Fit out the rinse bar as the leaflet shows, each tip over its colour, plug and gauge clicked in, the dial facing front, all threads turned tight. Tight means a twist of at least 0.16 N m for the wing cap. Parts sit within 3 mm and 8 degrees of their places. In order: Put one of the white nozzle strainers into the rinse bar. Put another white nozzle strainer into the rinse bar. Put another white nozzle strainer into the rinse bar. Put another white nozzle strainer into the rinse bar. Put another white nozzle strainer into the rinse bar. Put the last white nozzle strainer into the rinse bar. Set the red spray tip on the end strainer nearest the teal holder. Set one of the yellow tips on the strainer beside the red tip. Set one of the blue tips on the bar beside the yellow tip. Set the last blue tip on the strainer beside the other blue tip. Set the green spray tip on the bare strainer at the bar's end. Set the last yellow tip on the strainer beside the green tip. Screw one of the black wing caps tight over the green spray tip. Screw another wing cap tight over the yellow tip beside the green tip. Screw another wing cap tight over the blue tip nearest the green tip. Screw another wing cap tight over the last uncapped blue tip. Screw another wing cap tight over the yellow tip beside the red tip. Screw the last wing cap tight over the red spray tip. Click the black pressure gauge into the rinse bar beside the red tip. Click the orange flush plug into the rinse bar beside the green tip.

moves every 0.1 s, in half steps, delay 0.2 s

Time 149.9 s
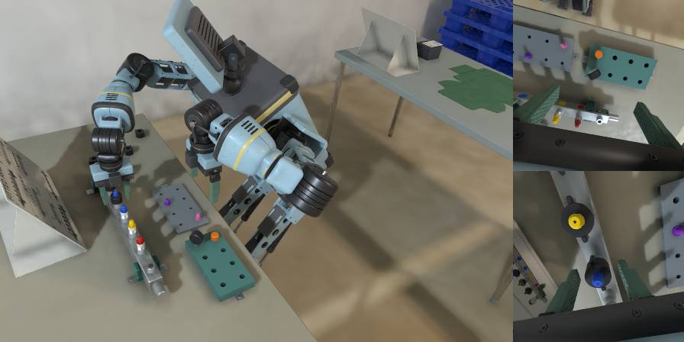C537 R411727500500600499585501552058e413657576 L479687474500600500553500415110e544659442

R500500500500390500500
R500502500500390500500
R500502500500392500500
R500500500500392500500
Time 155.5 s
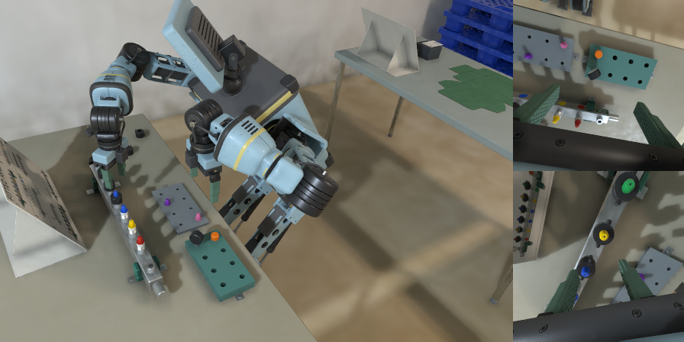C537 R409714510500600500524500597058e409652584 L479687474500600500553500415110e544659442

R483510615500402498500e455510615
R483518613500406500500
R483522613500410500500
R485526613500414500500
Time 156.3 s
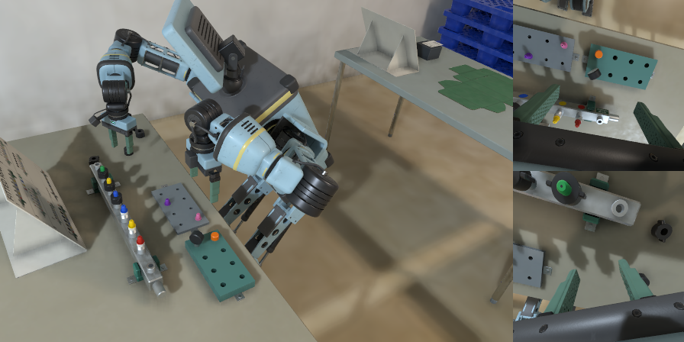C537 R401720558499600499409500542058e393658633 L479687474500600500553500415110e544659442

R486548605500428498500
R487552599500430500500
R488554580502434502500e524538575
R491552556502440500500e518528546
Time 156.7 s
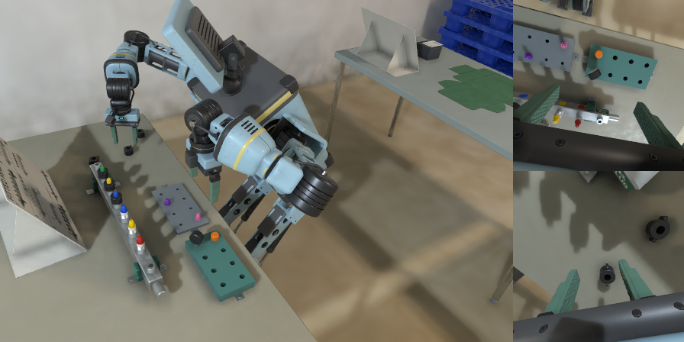C537 R398728579500600499400500495058e395667656 L479687474500600500553500415110e544659442

R496538529500456500500e511516525
R499518510500480500500
hold
hold
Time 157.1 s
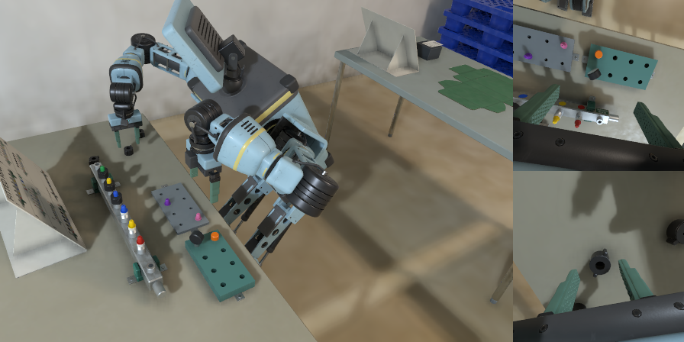C537 R396739592500600500412500452058e399674669 L479687474500600500553500415110e544659442

R498500500500500500500
hold
R500500500
R500508498
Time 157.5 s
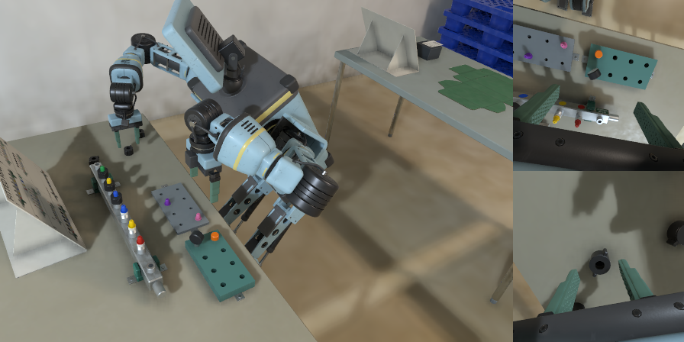C537 R396739592500600500412500452058e399674669 L479687474500600500553500415110e544659442

R499526496500498500500
R500536498
R500534500500498500500
R500524500
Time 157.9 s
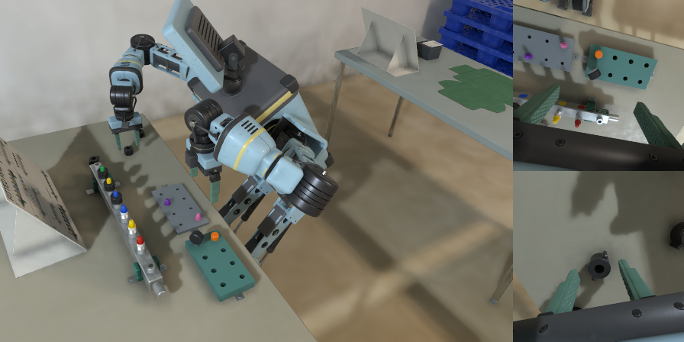C537 R396742591500600500413500451058e399675668 L479687474500600500553500415110e544659442

R500512500
R500506500
hold
hold
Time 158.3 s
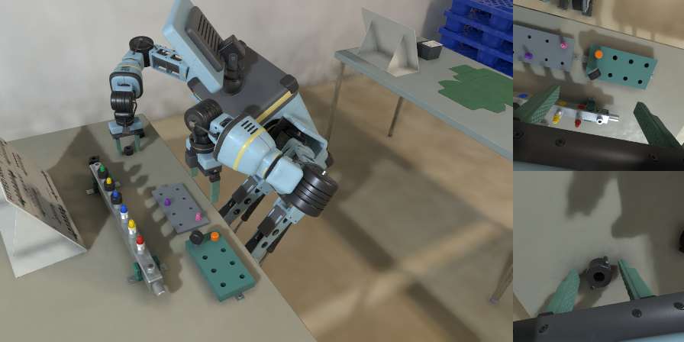C537 R396747591500600500413500450058e398677668 L479687474500600500553500415110e544659442

R500498500500500500468
hold
hold
hold
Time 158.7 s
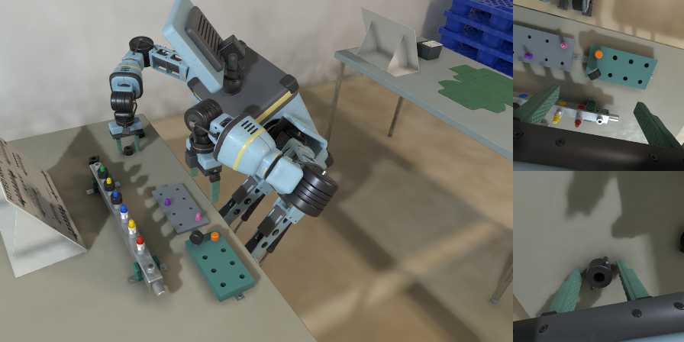C537 R396747591500600500413500450053e398677667 L479687474500600500553500415110e544659442

hold
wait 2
R500490500
R500478500
R500470500
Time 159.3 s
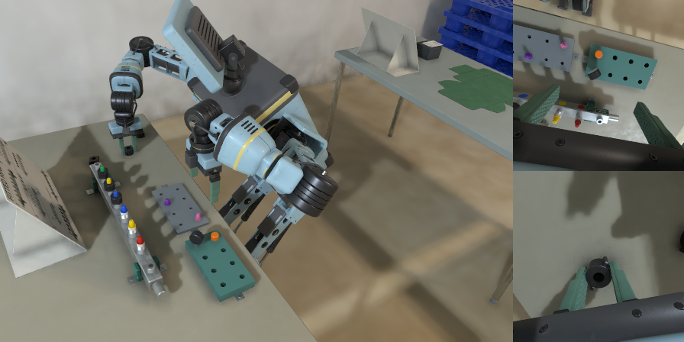C537 R396747591500600500413500450033e398677668 L479687474500600500553500415110e544659442

R500472500
R500482500
hold
hold
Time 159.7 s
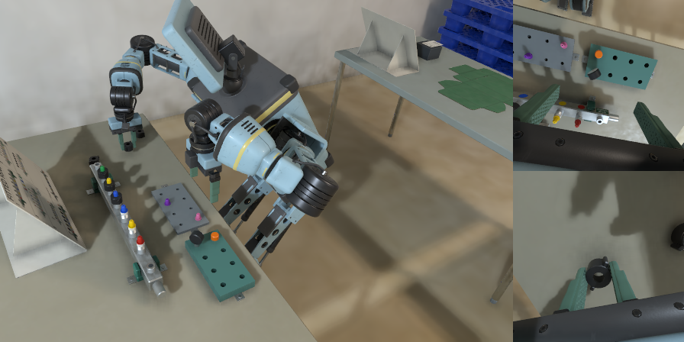C537 R396741591500600500413500451033e399676668 L479687474500600500553500415110e544659442

hold
B500501500
B499504498
B498508496
B496513493
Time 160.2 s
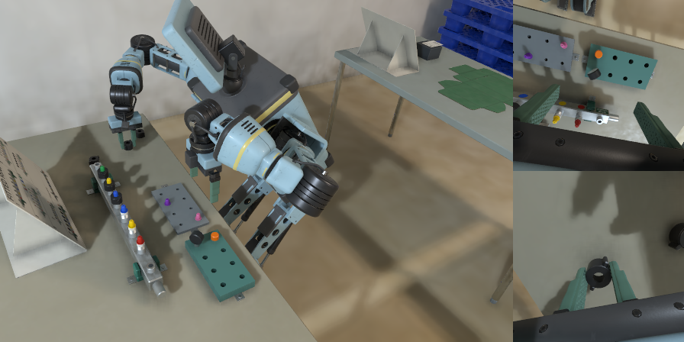C537 R396741591500600500413500451033e399675668 L479687474500600500553500415110e544659442

B495517491
B495521489
B494524488
B493528486
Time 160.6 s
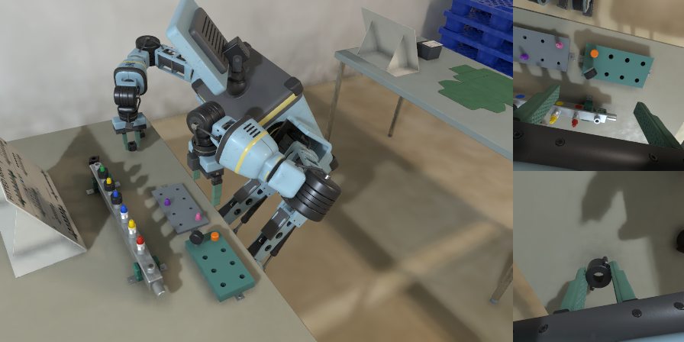C537 R401741590500600500412500452033e405675667 L481687470500600500551500414110e545659438

B492531485
B492533483
B491535482
B491537481
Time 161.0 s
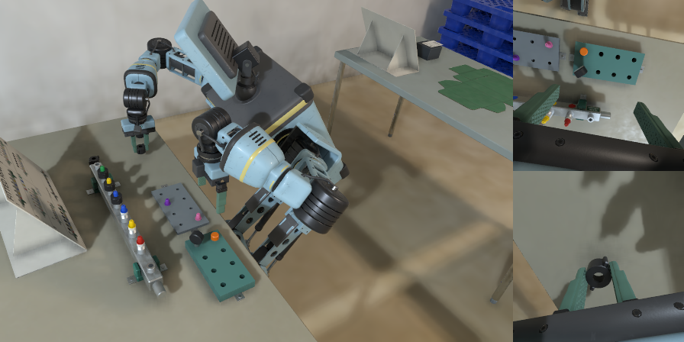C537 R410741586500600500410500456033e417675663 L486687463500600500547500412110e548659429

B490537481
B490538481
B490538481
B491538481
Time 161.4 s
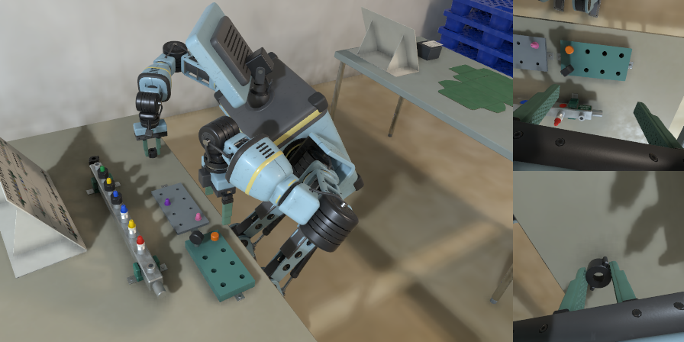C537 R420741581500600500408500461033e433675658 L490687455500600500543500410110e551659416

B491537481
B491535482
B492533483
B492531484
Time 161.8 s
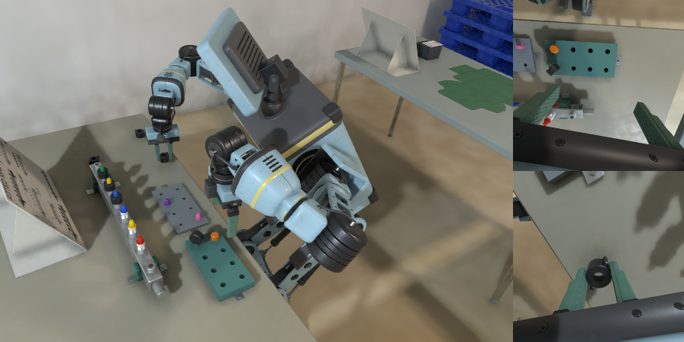C537 R434741574500600500406500467033e449675651 L495687444500600500537500407110e553659403

B493529486
B494525488
B495521489
B495517491
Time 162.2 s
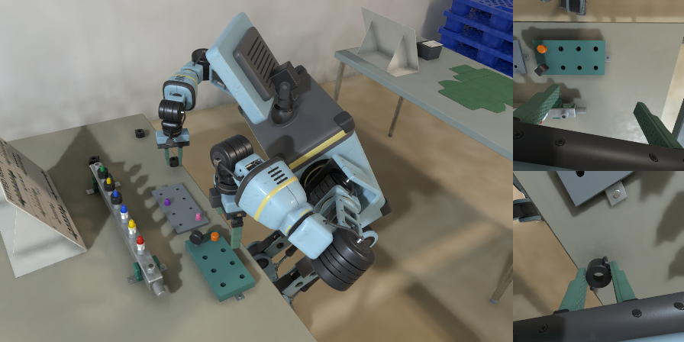C537 R442741570500600500404500471033e462675644 L498687437500600500533500406110e554659392

B496514493
B497509495
B499505497
hold
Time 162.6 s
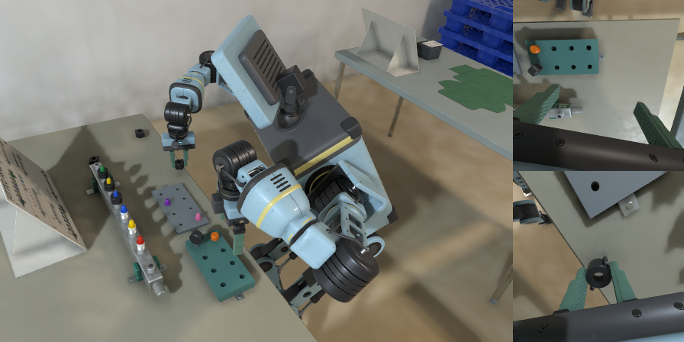C537 R448741566500600500404500474033e470675640 L500687431500600500530500405110e555659385

hold
hold
hold
R494482483500490500500
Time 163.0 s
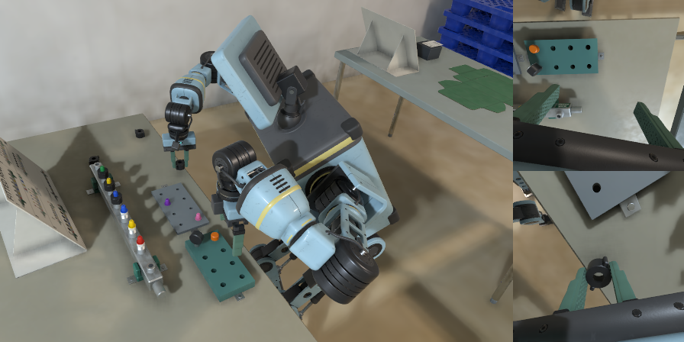C537 R448741566500600500403500474033e471675640 L499687431500600500530500405110e554659384

R485464462500480500500
R473452435500472500500
R464448412500468500500
R458448399500466500500
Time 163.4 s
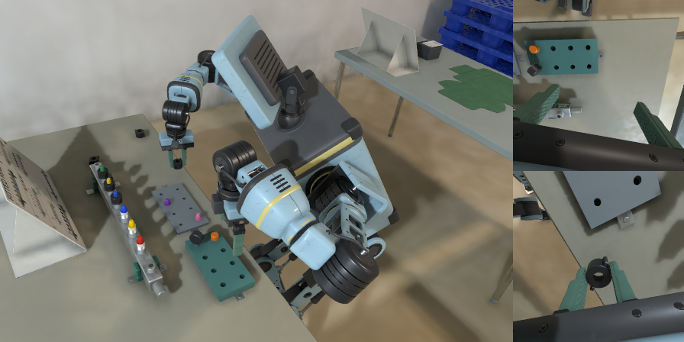C537 R446736560500600500406500465033e468673636 L499687431500600500530500405110e554659384

R458452395498464500500e452468397
R458456395498464500500e460472396
R458458395498466502500e468476395
R458460393500466500500e473484389
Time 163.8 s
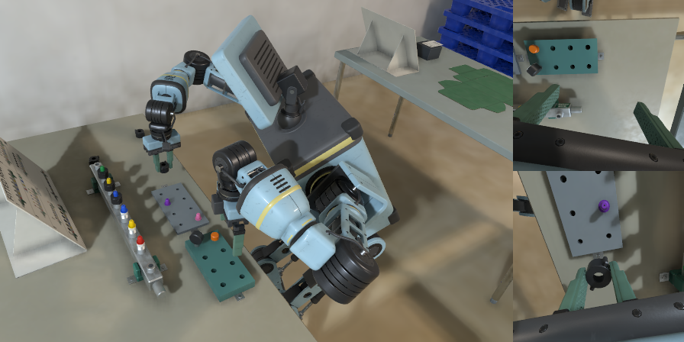C537 R438725538500600500419500441033e457667617 L499687431500600500530500405110e555659384

R457460391498466500500e481486388
R456464393498466502500
R456464393498466502500
R458468397500468502500
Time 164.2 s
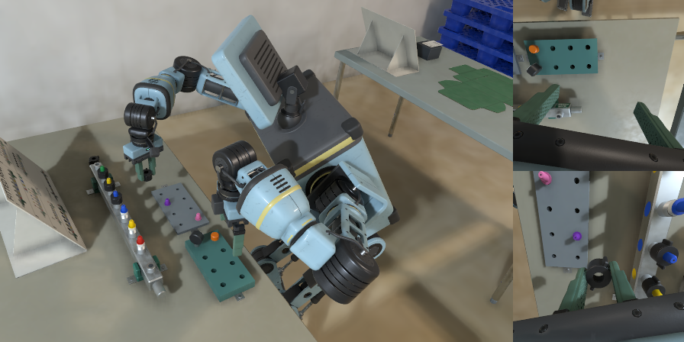C537 R430717518501600500434501425033e451663593 L499687431500600500530500405110e555659384

R459472403500468502500
R465482418498472502500
R471492433498476500500
R481498462500484502500
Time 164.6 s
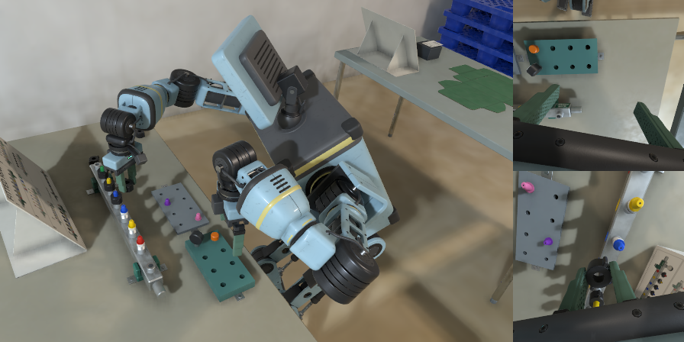C537 R421710495500600500455500411033e453662566 L499687431500600500530500405110e554659384

R492500487500494502500
hold
hold
hold
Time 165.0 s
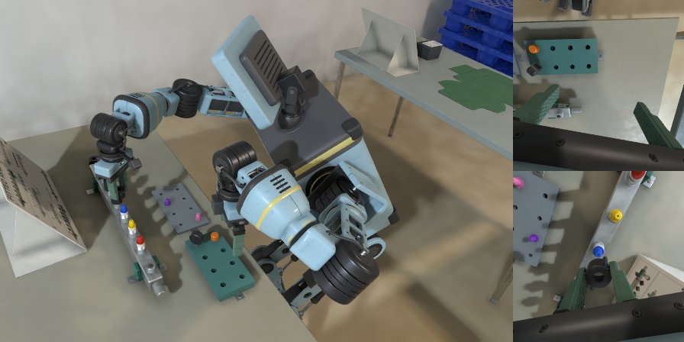C537 R418709486500600500466500406033e456664553 L499687431500600500530500405110e555659384

hold
R509518495
R517540492
R513558494
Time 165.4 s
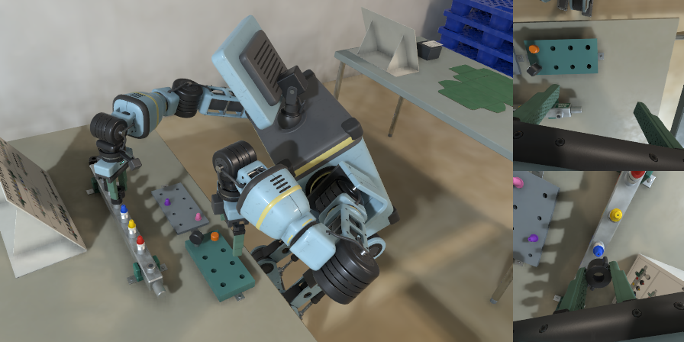C537 R418709486500600500466500406033e456664553 L499687431500600500530500405110e555659384

R504562497
R500554500
R500538500
R500524500
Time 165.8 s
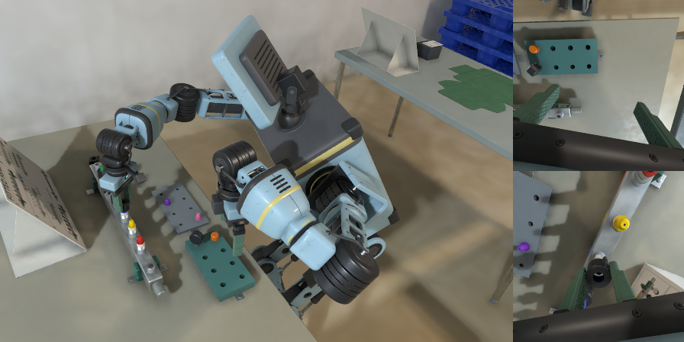C537 R420721485500600500466500406033e454669554 L499687431500600500530500405110e555659384

R500516500
R500508502500500500504
R502506502
hold
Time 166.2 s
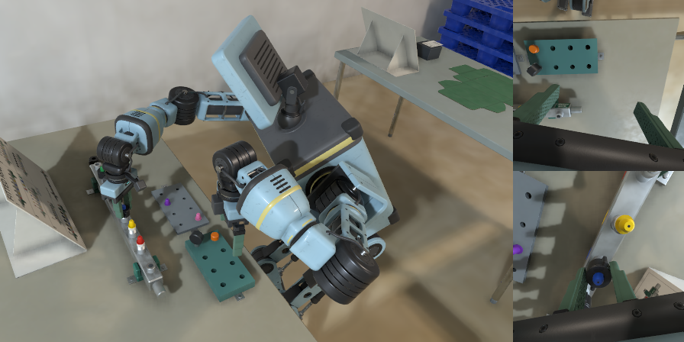C537 R420726485500600500466500406033e454672555 L499687431500600500530500405110e555659384

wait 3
R500508500
R500510500502506500500
R500510500502544500500
R500510500502586498500e500494500
R500510500502606498500
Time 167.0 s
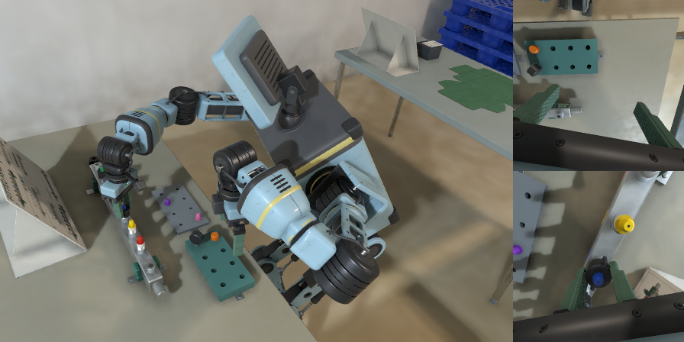C537 R420726485500600500464499407033e454672554 L500687431500600500530500405110e555659384

R500510500502608500500
R500510500502608500500
R502510500502610498500
R502510502502612498500
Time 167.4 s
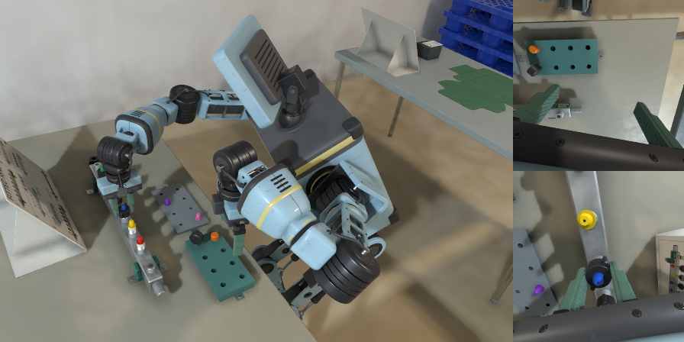C537 R420726484499600499413499452033e454670554 L500687431500600500530500405110e555658384

R502510502502610498500
R502510502502610498500e504490497
R502510500502610498500
R504510499502610498500
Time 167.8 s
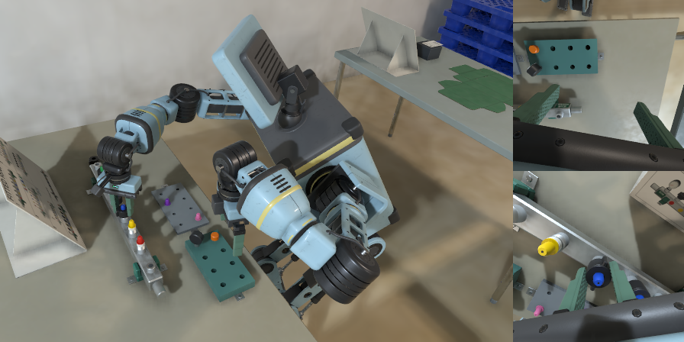C537 R419726484499600499402499520033e454669554 L499687431500600500530500405110e555658384

R504510499502610498500
R504510499502608498500
R504510499502608498500
R504510499502610498500
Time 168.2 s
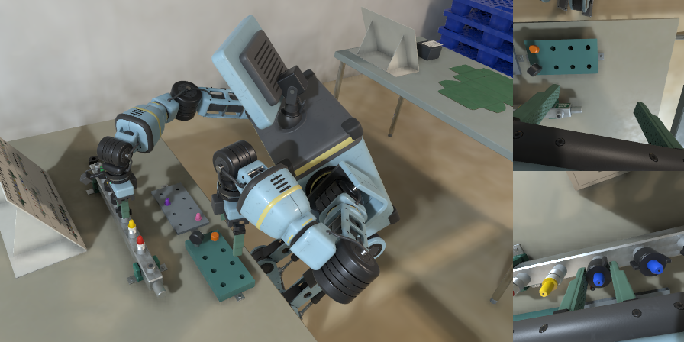C537 R419726485499600500456500590033e455667554 L499687431500600500530500405110e555659384

R504510499500610498500
R504510499500610498500
R504510497501610496500
R504510497499610496500e505490491
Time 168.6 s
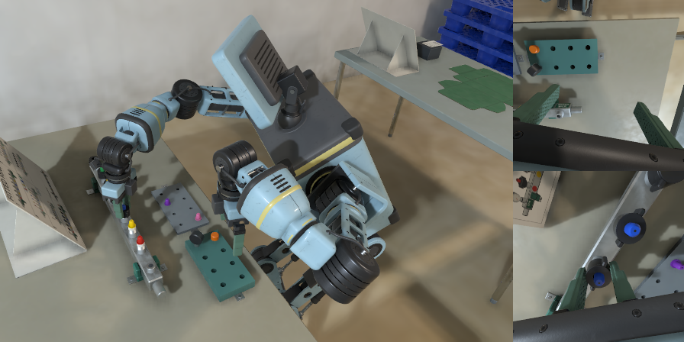C537 R419726485499600500534501594033e456665553 L499687431500600500530500405110e555659384

R504510497500610498500
R504510497502608498500
R504508497502602498500
R504508497502570498500
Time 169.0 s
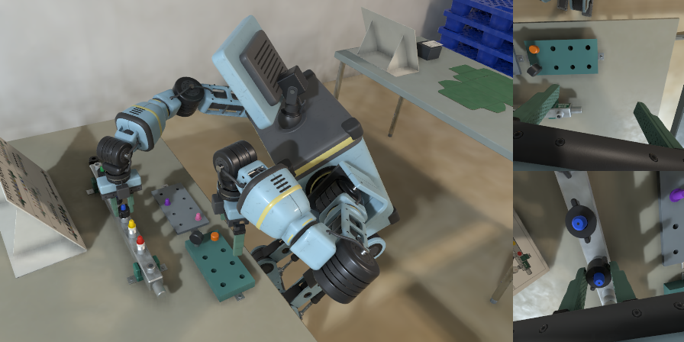C537 R419726485500600500587501549033e457663552 L500687431500600500530500405110e555659384

R504508497502532498525
R504508497500486498500
R504508497500448498500
R504508497500420498500
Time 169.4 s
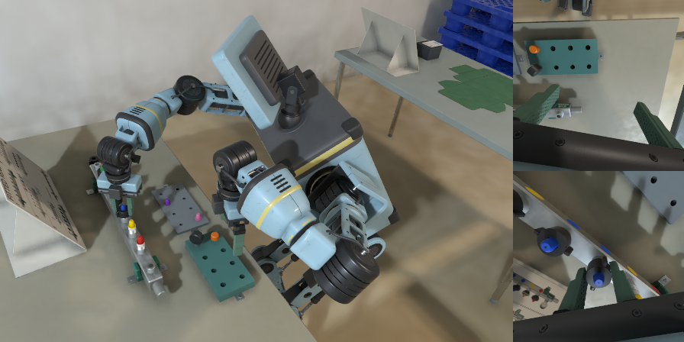C537 R419726485499600500599501490033e457661552 L499687431500600500530500405110e555659384

R504508497500402498500
R502506498500394500500
R498500500500392500500
R500500500498394500500
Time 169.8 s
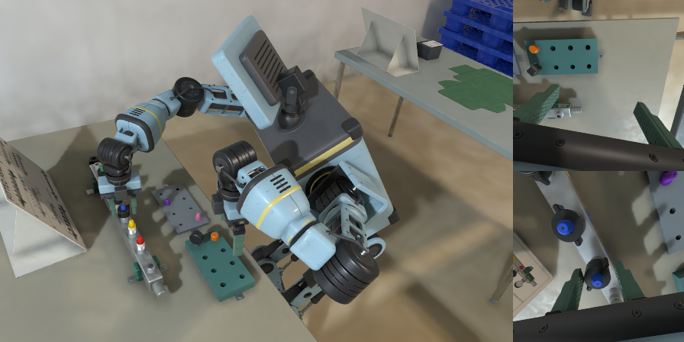C537 R420727485500600500591500541053e457664552 L499687431500600500530500405110e555659384

R500500500498394500500
R500500500500392500500
R500500500500394500500
R500500498498394500500e498504500
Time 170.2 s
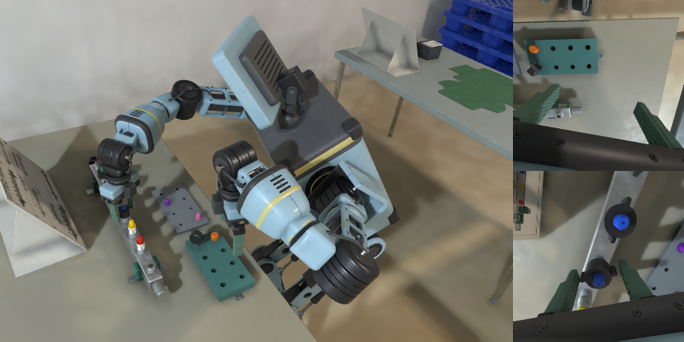C537 R420727485500600500534500594058e456666553 L499687431500600500530500405110e555659384

R498500500498394500500
R500500500498394500500
R500500500500394500500
R500500500500392500500
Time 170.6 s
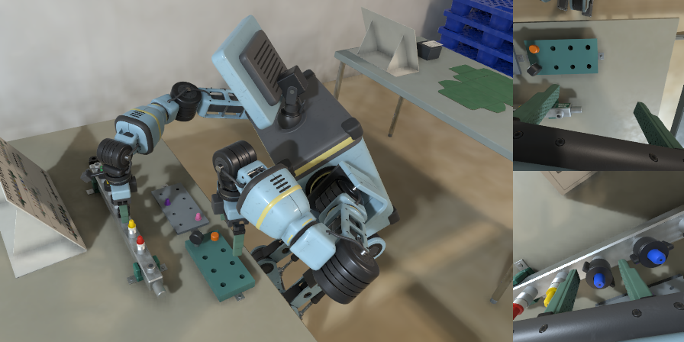C537 R420727484500600500457500590058e455668553 L499687431500600500530500405110e555659384

R502500500498392500500
R500500500498394500500
R500500500498394500500
R500502500500394500500
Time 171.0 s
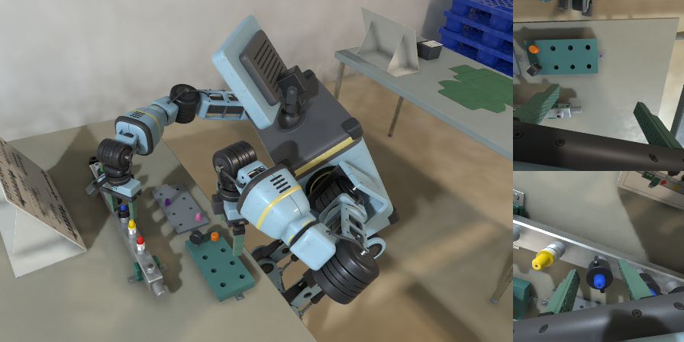C537 R420727485500600500405500533058e454670554 L499687431500600500530500405110e555659384

R500502500500394500500
R500500500500394500500e498502500
R500500500498394500500
R500500500498394500500
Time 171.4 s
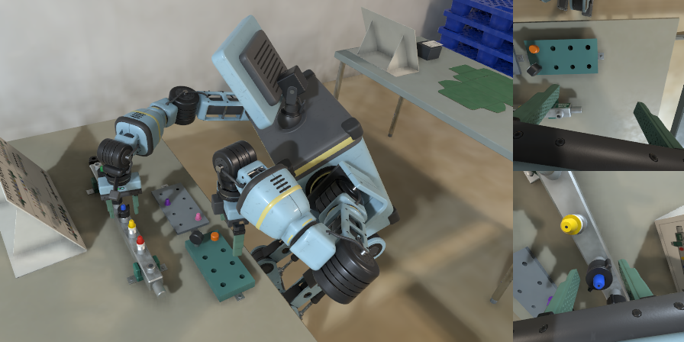C537 R420727485500600500410500456058e454672554 L499687431500600500530500405110e555659384

R500500500500392500500
R500500500500392500500
R500500500500394500500
R500500502500394500500
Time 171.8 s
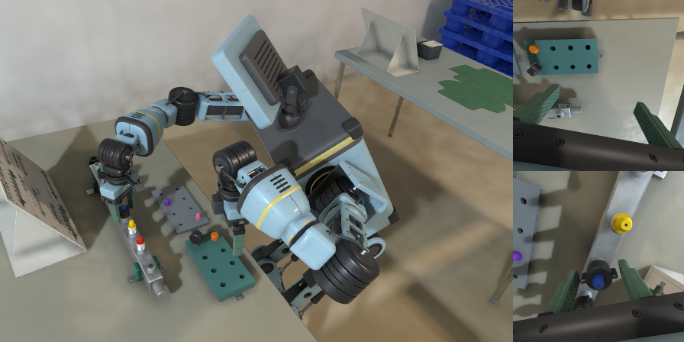C537 R420727485500600500469500405058e454673555 L499687431500600500530500405110e555658384

R500500500500394500500
R500500500498394500500
R500500500498400500469
R500500500500436500500e502494500
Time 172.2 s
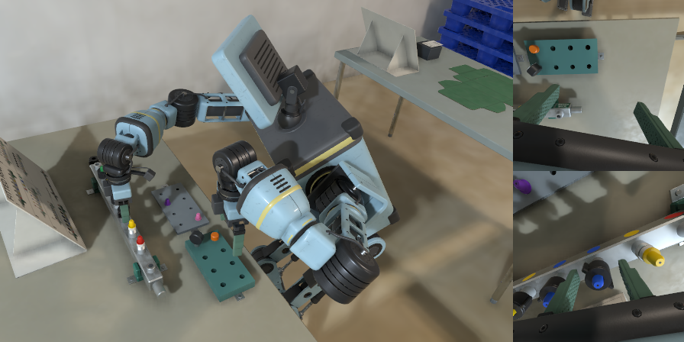C537 R420727485500600500545500411058e454674555 L499687431500600500530500405110e555658384

R500502500500474500500
R500500498500494500500
hold
hold
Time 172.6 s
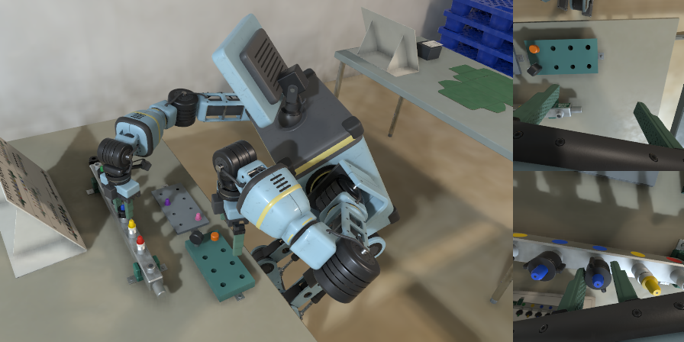C537 R420727485500600500582500443033e454674555 L499687431500600500530500405110e555658384

hold
hold
R502502498500546498500
R502502498500592498500
R502502498502610500500
